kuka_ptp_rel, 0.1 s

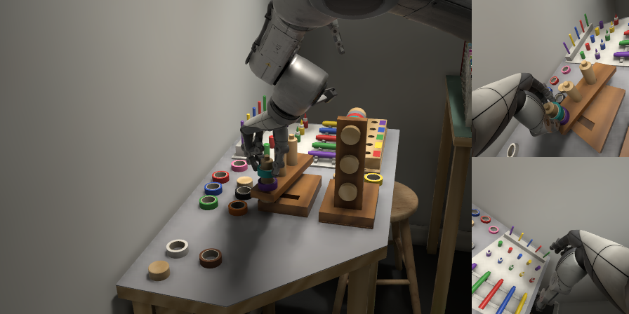R joints 50 74 -20 118 -110 92 -134, 547 -293 245, 0 0 -100, 100 0 0, 104, tips 9 -10 133, 25 112 135, 7 113 135, -11 113 131. L joints 108 61 -118 113 -115 29 -118, 576 144 100, 1 1 -100, -87 50 -1, 34, tips 14 -25 134, 26 -75 136, 7 -75 135, -12 -47 60. Torso joints 660. Base. Camera 317 1044 558, 31 -85 -42, -95 -32 -5

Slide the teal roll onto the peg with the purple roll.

L: PTP_REL {A1 -0.74, A2 -0.23, A3 0.37, A4 -0.06, A5 -0.99, A6 0.21, A7 0.68}
L: GRIP(19.3)
